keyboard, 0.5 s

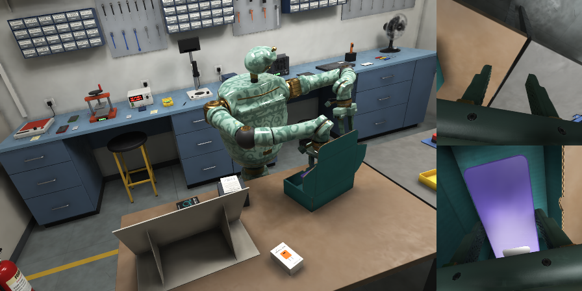R 339 682 948, 0 100 0, -50 0 86, 72. L 555 634 1205, 10 98 -18, 89 0 46, 51. Base. Camera 785, -6 47 88, 99 14 0

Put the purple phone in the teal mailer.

R> d2 f46 s4 x8
